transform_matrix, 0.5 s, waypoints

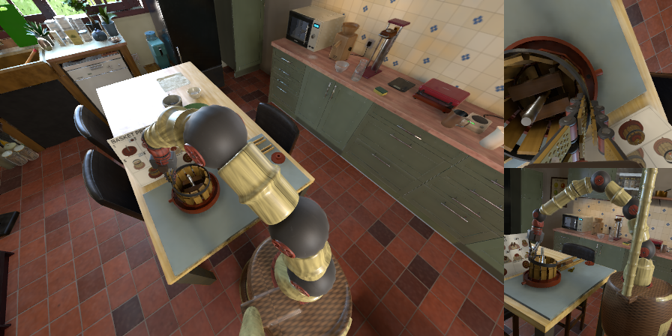R 578 393 189, 4 15 -99, 17 97 16, 5. Base. Camera 47 174 911, 53 -19 -82, -33 -94 1
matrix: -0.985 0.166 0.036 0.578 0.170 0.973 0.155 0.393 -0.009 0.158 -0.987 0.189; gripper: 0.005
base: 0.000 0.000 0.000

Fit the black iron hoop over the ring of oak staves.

matrix: -0.985 0.166 0.035 0.578 0.170 0.973 0.154 0.393 -0.008 0.157 -0.988 0.189; gripper: 0.020
